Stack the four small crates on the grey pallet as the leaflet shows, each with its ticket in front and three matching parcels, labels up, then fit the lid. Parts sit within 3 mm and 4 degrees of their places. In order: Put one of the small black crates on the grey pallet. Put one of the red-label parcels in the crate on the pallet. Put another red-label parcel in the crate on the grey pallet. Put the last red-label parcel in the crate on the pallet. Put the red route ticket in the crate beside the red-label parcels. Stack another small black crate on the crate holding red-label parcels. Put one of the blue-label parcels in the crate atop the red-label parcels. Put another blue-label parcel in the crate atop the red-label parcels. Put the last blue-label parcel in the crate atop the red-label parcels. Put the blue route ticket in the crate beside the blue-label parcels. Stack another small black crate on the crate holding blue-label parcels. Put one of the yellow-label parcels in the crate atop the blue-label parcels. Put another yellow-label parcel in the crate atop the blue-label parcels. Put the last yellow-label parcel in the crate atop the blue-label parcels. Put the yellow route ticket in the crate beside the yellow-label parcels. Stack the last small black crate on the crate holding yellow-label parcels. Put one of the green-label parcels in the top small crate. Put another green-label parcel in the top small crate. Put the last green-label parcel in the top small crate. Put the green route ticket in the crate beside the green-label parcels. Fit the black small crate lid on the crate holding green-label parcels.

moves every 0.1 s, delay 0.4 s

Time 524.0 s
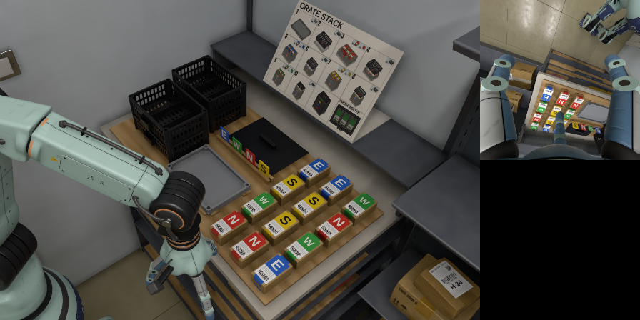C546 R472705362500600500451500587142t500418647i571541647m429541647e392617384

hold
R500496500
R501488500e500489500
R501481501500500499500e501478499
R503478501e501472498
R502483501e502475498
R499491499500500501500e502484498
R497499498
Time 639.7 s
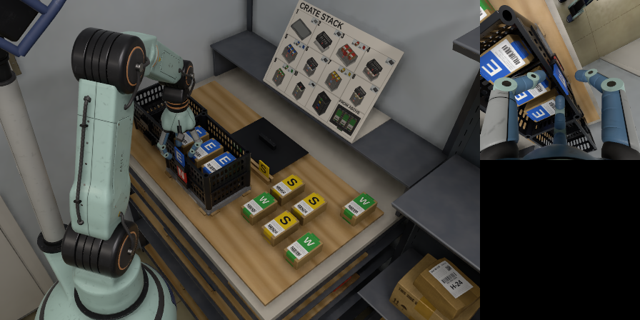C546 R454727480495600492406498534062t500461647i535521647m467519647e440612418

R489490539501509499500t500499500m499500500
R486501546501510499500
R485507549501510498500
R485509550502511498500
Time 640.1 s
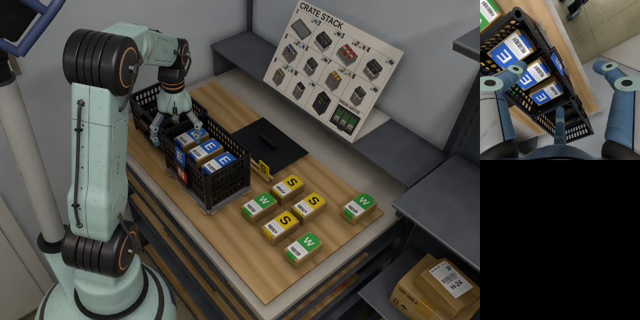C546 R452714485496600493408499538113t500435647i556533647m444533647e438610414

R484510551502511499500
R484510552502511499500
R485510551503512498500
R485510550503512498500
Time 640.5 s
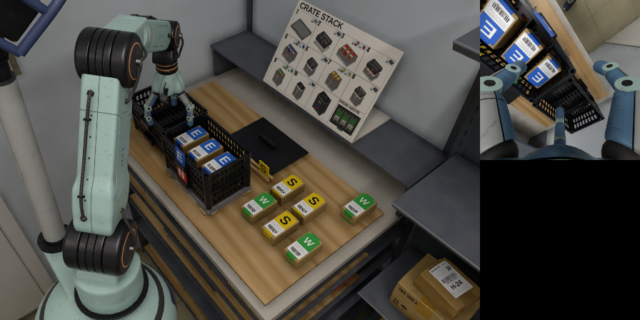C546 R446714505498600494414501551114t500435647i556533647m443533647e438616426

R485510550503511499500
R486511548503510499500
R488517540502509499500
R490524532502507500500
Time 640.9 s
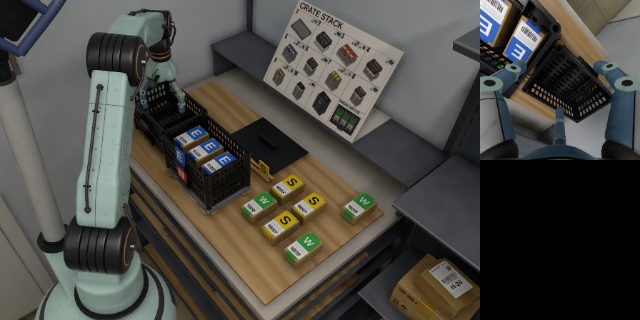C546 R439718527499600497425502566114t500435647i556533647m443533647e435628443

R494523519502504500500
R498517508
R500508502
hold
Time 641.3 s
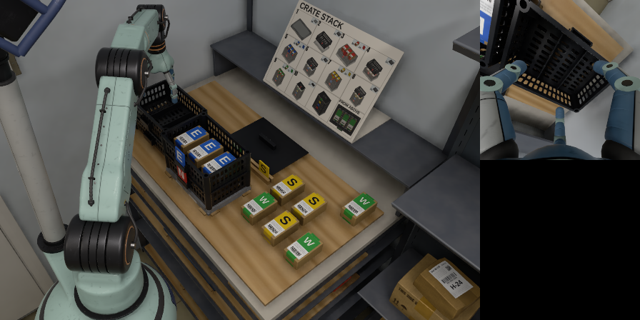C546 R434724546500600498435501576114t500435647i556533647m443533647e431646459

hold
R500501500
hold
hold
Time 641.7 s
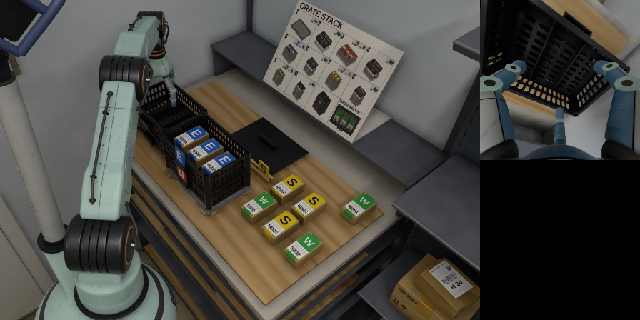C546 R433730549500600500437500577114t500435647i556533647m443533647e430653463

hold
R500494499
R501488496
R502481488500497500500
R503476479500495500500
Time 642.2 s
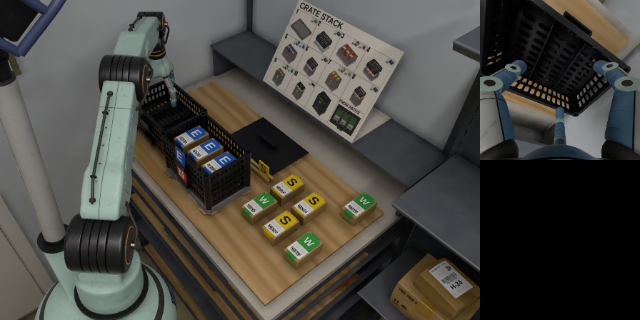C546 R433730549500600500437500577114t500435647i556533647m443533647e430653463

R505478467500492500500
R506484459500490500500
R507487454499489500500
R507487453499489500500
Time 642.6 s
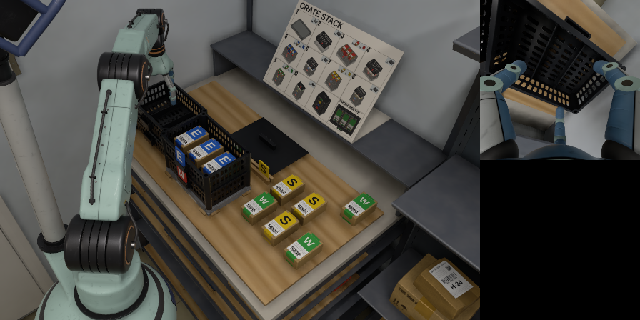C546 R433726547500600500435500576114t500435647i556533647m443533647e431649461

R507487452499489500500
R507487453499489500500
R507488453499489500500
R507489453499488500500
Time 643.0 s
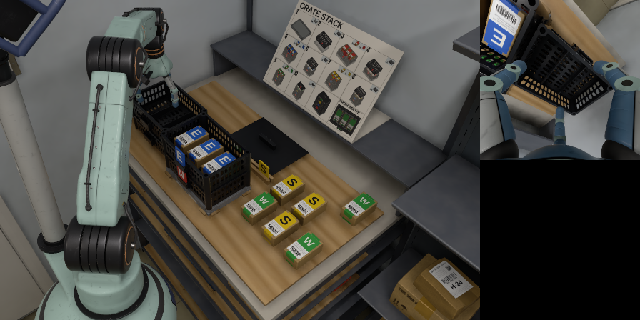C546 R435718531500600501426500567114t500435647i556533647m443533647e433631447

R506494456499489500500
R506500459499490500500
R505512466499492500500
R504520475499494500500
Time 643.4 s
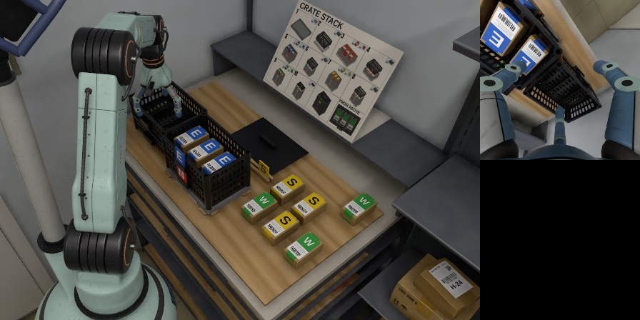C546 R438713510500600501415500553114t500435647i556533647m443533647e434617428

R502520486499496500500
R501515495
R500508499
R500502499
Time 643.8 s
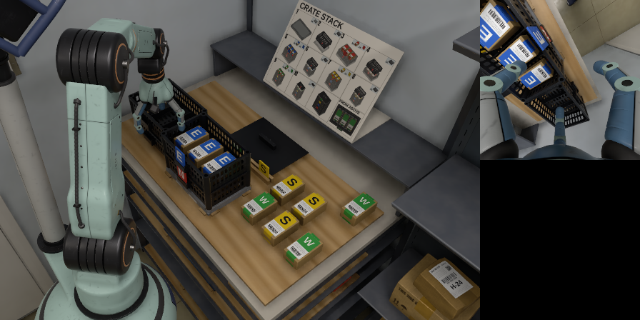C546 R441713492500600501408500540114t500435647i556533647m443533647e435610415

hold
R500500500
hold
hold
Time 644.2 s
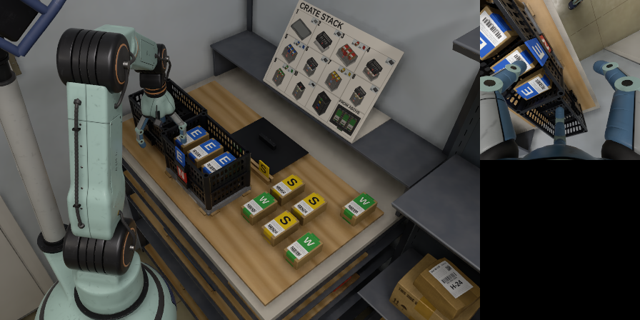C546 R441720488500600500407500537114t500435647i556533647m443533647e435610415

hold
R500506500
R500513500
R500518501
R500518501
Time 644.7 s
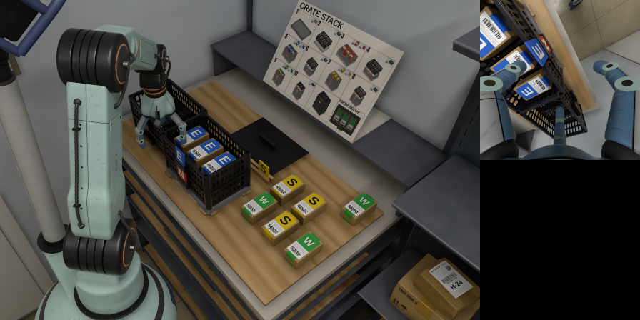C546 R441720488500600500407500537114t500435647i556533647m443533647e435610415

R499512499
R498505497
R497501497500499500500
R496500498
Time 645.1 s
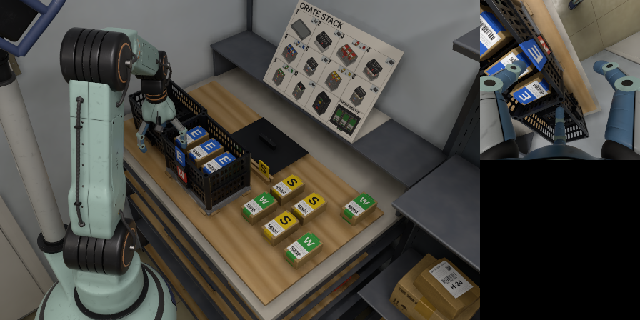C546 R441725488500600500407500537114t500435647i556533647m443533647e435611417

R497500498
R498500498
hold
hold
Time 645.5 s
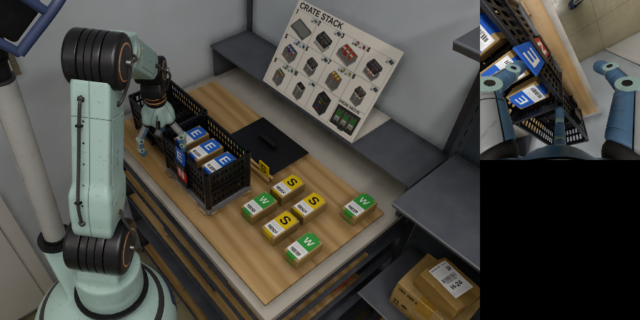C546 R440728487500600500407500536114t500435647i556533647m443533647e435612418

hold
hold
R502499502
R503497503
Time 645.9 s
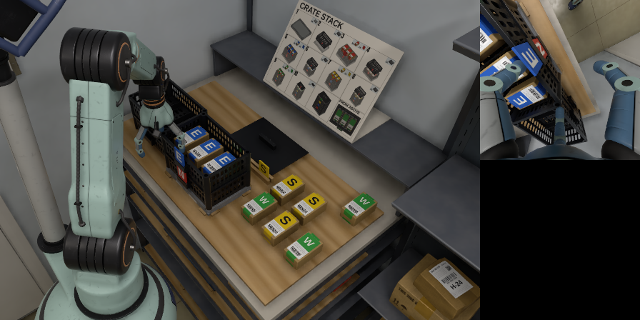C546 R440728487500600500407500536114t500435647i556533647m443533647e435612418

R503491502
R502484501
R501483501
R500487501
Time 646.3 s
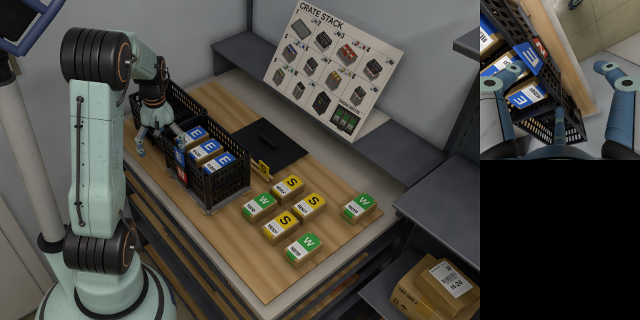C546 R440727487500600500407500536114t500435647i556533647m443533647e435612418

R500493500
hold
hold
hold
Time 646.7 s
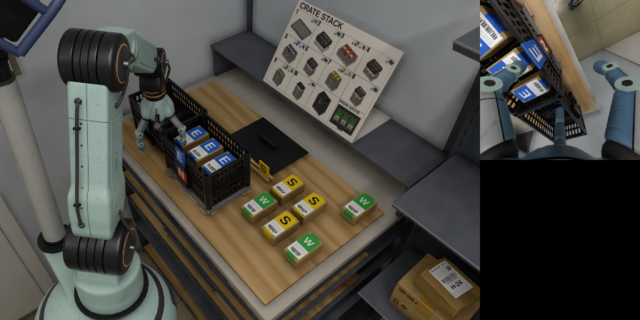C546 R441721488500600500407500536114t500435647i556533647m443533647e435611416

hold
R501499501
R502499502500501500500
R502500501
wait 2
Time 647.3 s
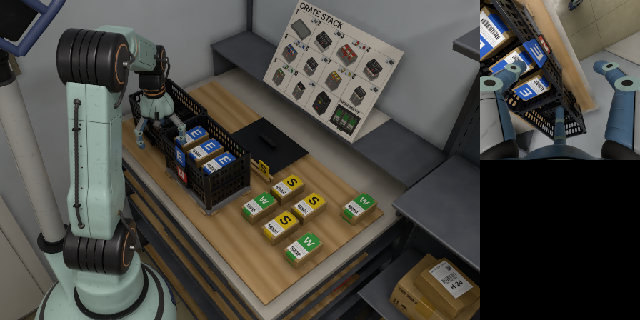C546 R441720488500600500407500536114t500435647i556533647m443533647e435610415

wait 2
R500505500
R500511500
R500515500
R500516500500499500500
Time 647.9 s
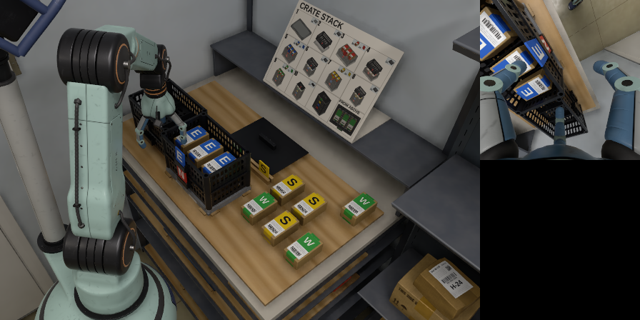C546 R441720488500600500407500537114t500435647i556533647m443533647e435610415

R499512499
R498506498
R497502498
R497501498
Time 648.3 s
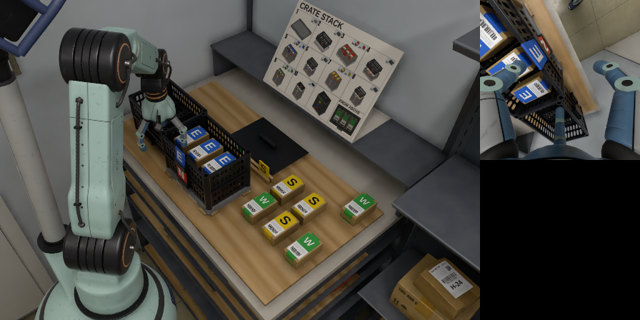C546 R441724488500600500407500537114t500435647i556533647m443533647e435611417

R497500498
R498500498
R498500498
R498500498
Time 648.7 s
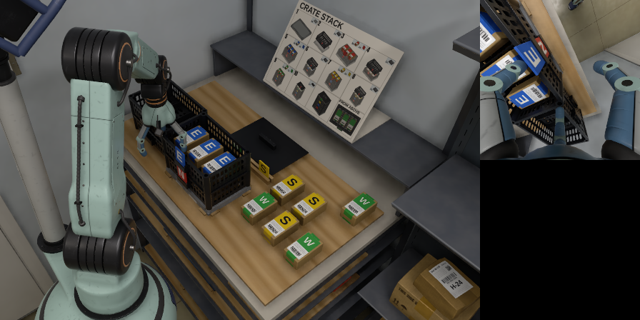C546 R441727487500600500407500536114t500435647i556533647m443533647e435612418

hold
hold
hold
R502500502
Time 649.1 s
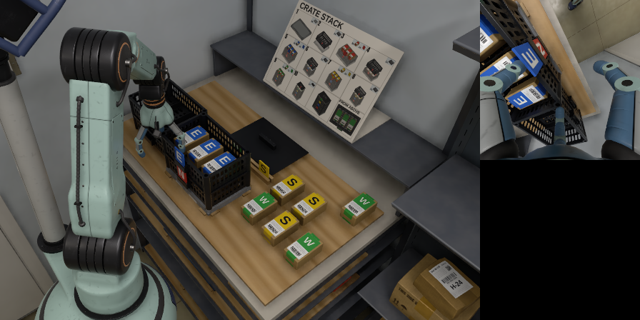C546 R440728487500600500407500536114t500435647i556533647m443533647e435611418

R504498503
R503491502
R502484502
R501483501
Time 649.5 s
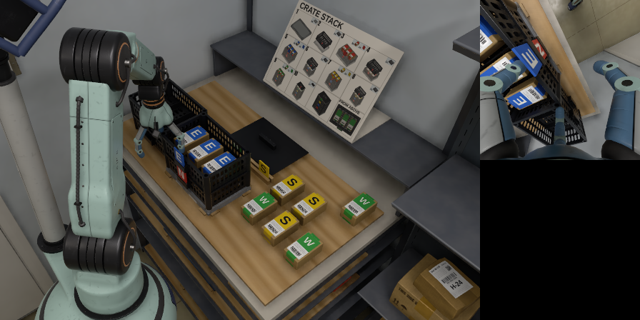C546 R439728486500600500407500536114t500435647i556533647m443533647e435611418

R501486500
R501492500
hold
hold
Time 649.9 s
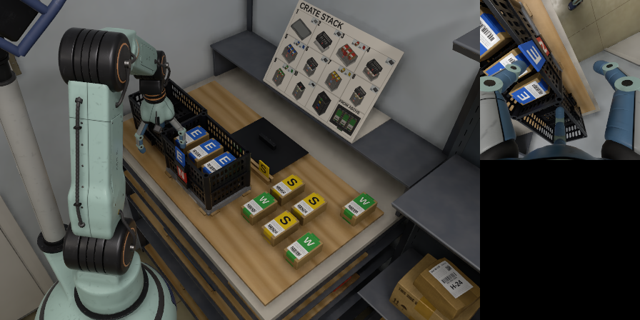C546 R441723487500600500407500536114t500435647i556533647m443533647e435611416

hold
hold
R500500502
R501500503501501500500
hold
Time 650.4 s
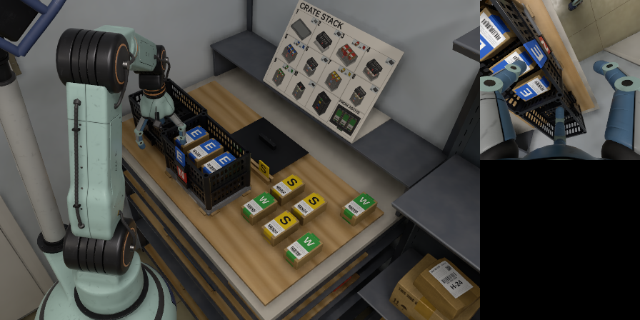C546 R441720487500600500407500536114t500435647i556533647m443533647e435610414

hold
hold
hold
hold
R500506500
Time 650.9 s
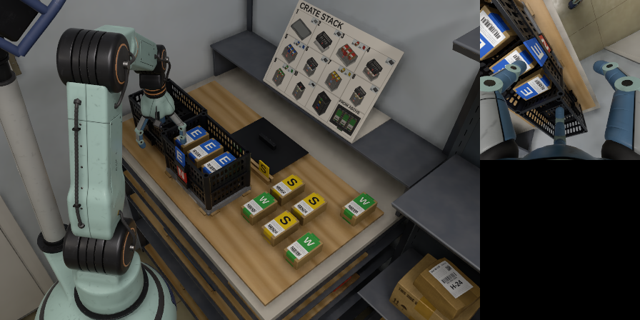C546 R441720488500600501407500537114t500435647i556533647m443533647e435610415

R501512500
R501516500499499500500
R500517500
R499511499
R498505498
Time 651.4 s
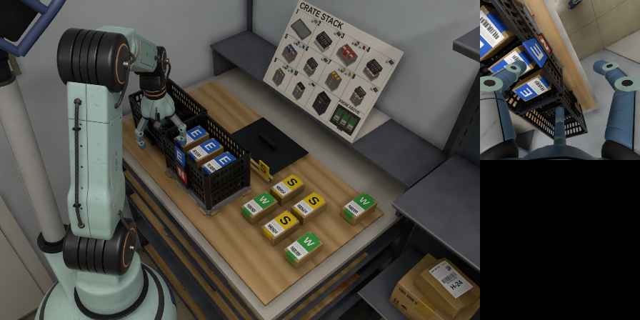C546 R441722488500600501407500537114t500435647i556533647m443533647e435610415

R497501497
R497501497
R497500498
R497500498
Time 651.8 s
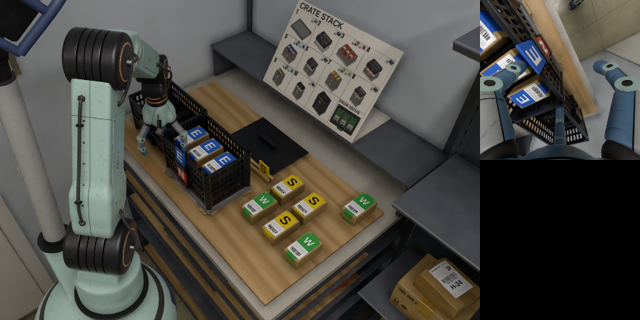C546 R441727488500600500407500536114t500435647i556533647m443533647e435612419

R497500498
R498500498
hold
hold
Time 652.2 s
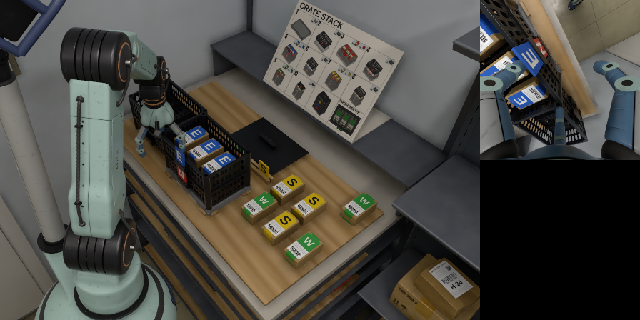C546 R440728487500600500407500536114t500435647i556533647m443533647e435612418

hold
R502500502
R504499503
R504492503
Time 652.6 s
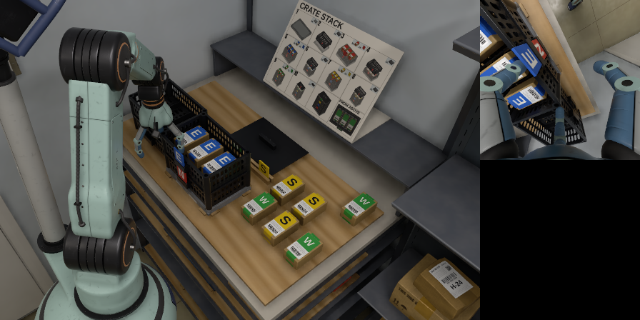C546 R439728486500600500407500536114t500435647i556533647m443533647e435611418

R503485502
R501482501
R501485500
R500491500
R500497501
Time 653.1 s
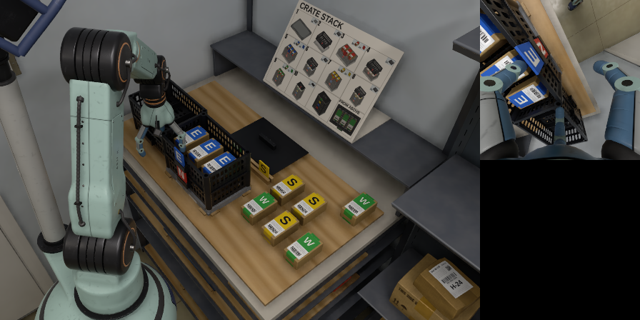C546 R440726487500600500407500536114t500435647i556533647m443533647e435611418

hold
hold
hold
R500506500
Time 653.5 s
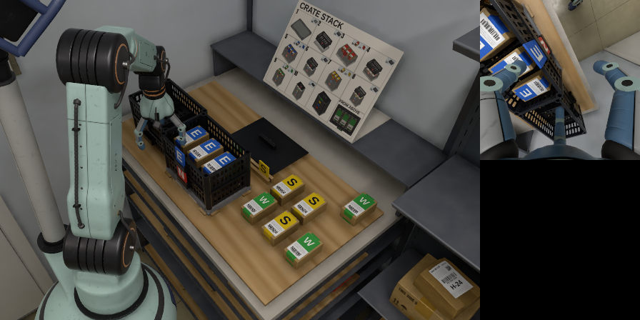C546 R441720487500600500407500536114t500435647i556533647m443533647e435610414

R500513501
R500517501
R500517500
R499511499
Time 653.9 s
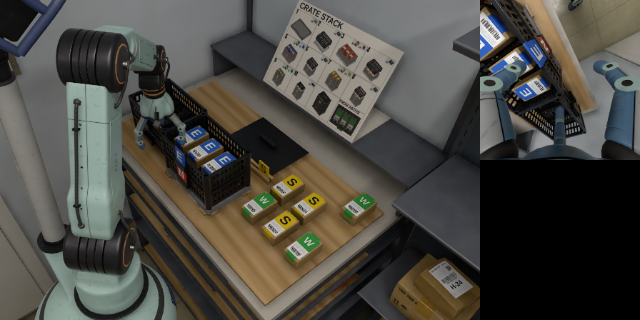C546 R441720488500600500407500536114t500435647i556533647m443533647e435610415

R498505498
R497501498
R497500497
R497500498
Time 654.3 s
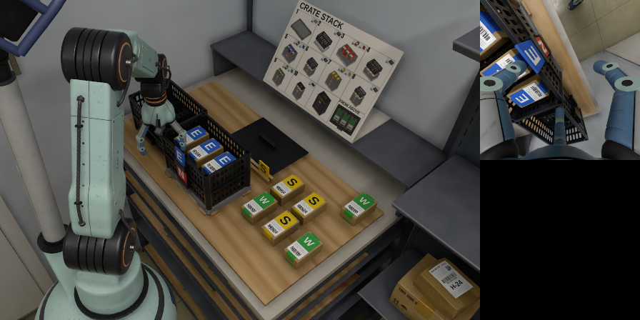C546 R441727488500600500407500536114t500435647i556533647m443533647e435612418

R498500498
R499500499
hold
hold
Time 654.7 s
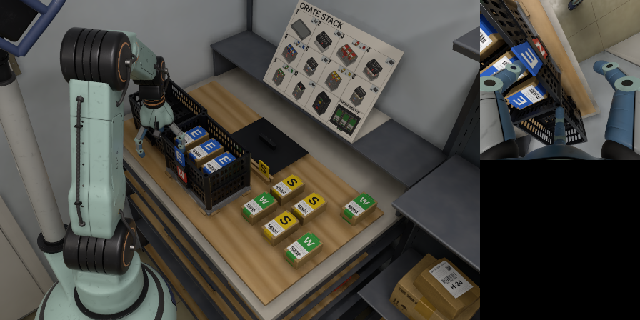C546 R439728487500600500407500536114t500435647i556533647m443533647e435612418

hold
R501500501
R502499501
R502499502
R502497502
R503494502
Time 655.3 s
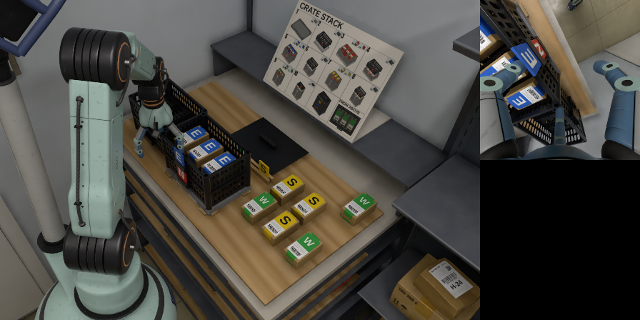C546 R439728486500600500407500536114t500435647i556533647m443533647e435611418

R502490502
R501487501
R501485500
R500483501500501500500
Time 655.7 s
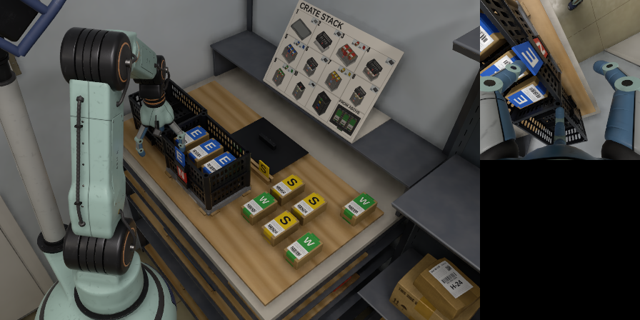C546 R440727487500600500407500536114t500435647i556533647m443533647e435612418

R499475505500502500500
R498467512500503500500
R497472524500505500500
R496484535500508500500
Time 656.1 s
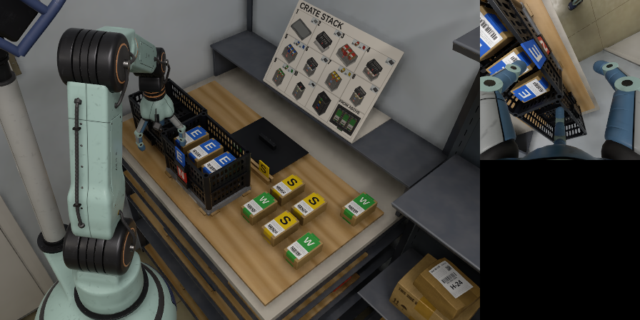C546 R441721488500600500407500536114t500435647i556533647m443533647e435610415

R494498544500510500500
R494509549500511500500
R494514551500512501500
R493515552501513501500
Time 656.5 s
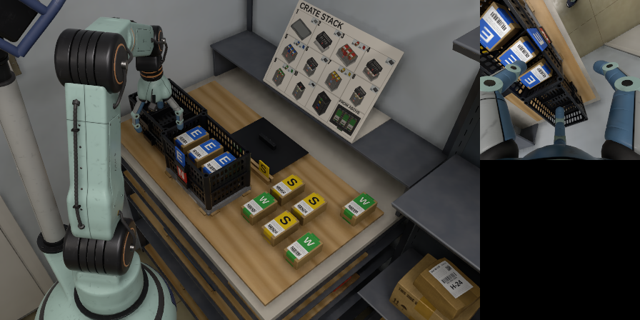C546 R440709495500600500409500542114t500435647i556533647m443533647e434610415

R493516552501512500500
R493517552501512500500
R493518552501512500500
R493520550501512500500
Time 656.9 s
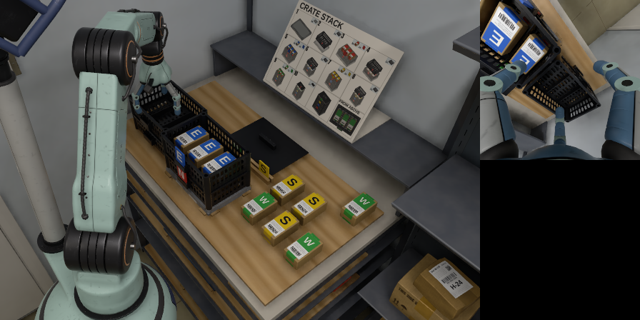C546 R437713516500600499418500557114t500435647i556533647m443533647e434619432

R494523542501510500500
R496525533501508500500
R498523520
R499518509501502500500
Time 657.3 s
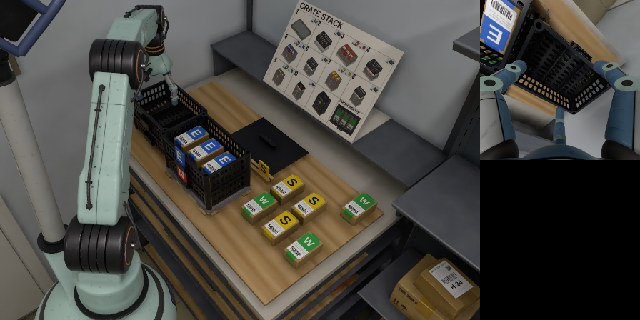C546 R434720538500600499430500571114t500435647i556533647m443533647e432636452

R499509503
hold
R500501500
hold
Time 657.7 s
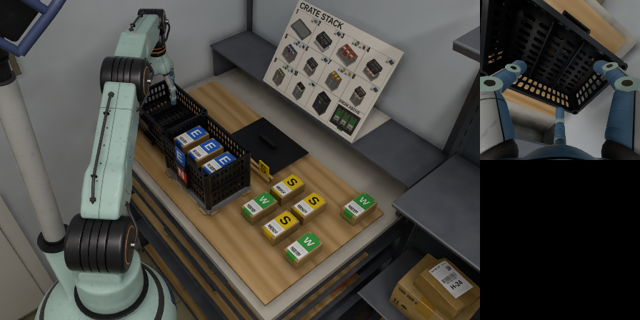C546 R433730550500600499437501578114t500435647i556533647m443533647e430655464

hold
hold
R502505498
R503512496501500499500
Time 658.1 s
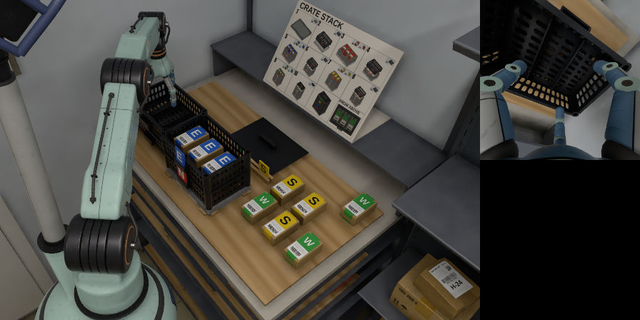C546 R432731551500600500437500578114t500435647i556533647m443533647e430656465

R503524497
R501533499
R500534500
R500531500
R500521500
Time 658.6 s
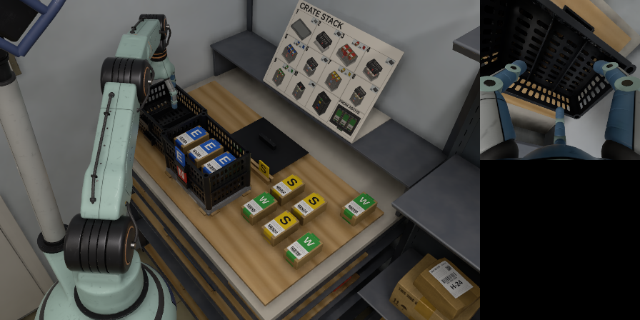C546 R433734550500600500437500578114t500435647i556533647m443533647e431655464

R500513500
R500505500
hold
hold
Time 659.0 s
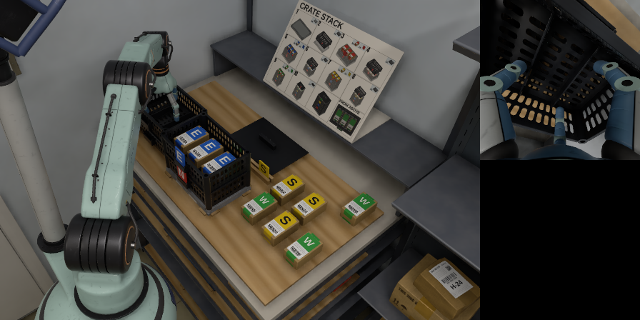C546 R433747550500600500437500578114t500435647i556533647m443533647e431659466

Rt500506500i496497500m505497500
Rt500513500i491494500m510494500
Ri491494500m510494500
Rt500497500i491495500m510494500
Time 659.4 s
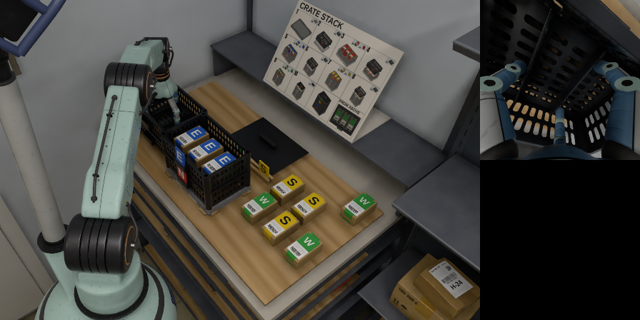C546 R433751549500600501437500578114t500435647i556533647m443533647e431660467

Rt500496500i500499500m500499500
Rt500502500i496497500m504496500
Rt500511500i494495500m506495500
Rt500512500i487492499m514492499
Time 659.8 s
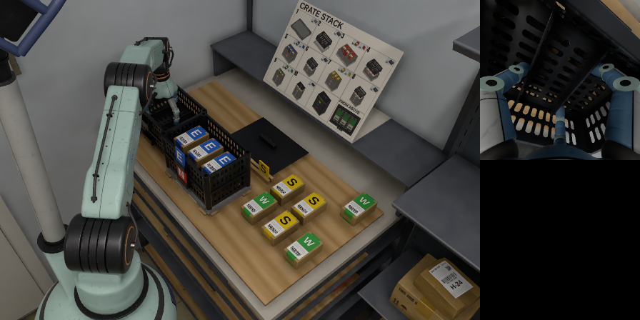C546 R434751549500600501437500578100t500441647i550530647m450529647e431660467

hold
R500496500t500516500i486490498m515489498
R500491500t500518499i489489498m510489498
R500483500i492490498m508489498
R500475499i494489499m506488499
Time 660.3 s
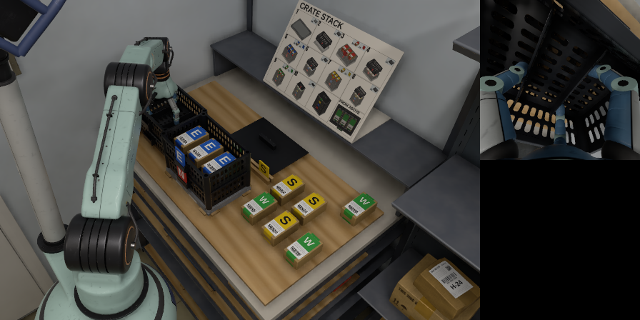C546 R433751549500600501437500578094t500440647i545527647m455527647e431660467

R500463499
R500452499t500517500i495488499m505487499
R500448499
R501448497
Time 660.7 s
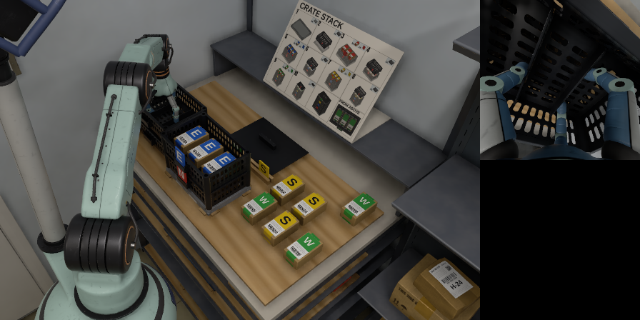C546 R433747550500600501437500578086t500440646i539526646m462527646e431659466

R506457489i491491498m510491498
R513465480
R521477469
R526485461
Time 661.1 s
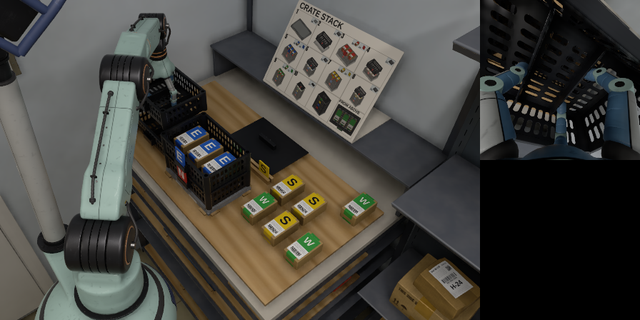C546 R434728549500600501437499578086t500440646i539526647m461526647e431652463

R529490456i492490498m508488498
R529491455
R529492455
R529494455
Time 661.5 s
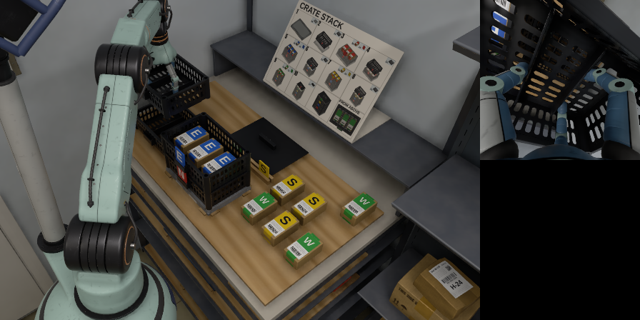C546 R439713541500600501437499578085t500440647i538527646m462527646e433640454

R530495455499501499500
R529496457
R526503461i493489499m507488498
R522513466499500500500
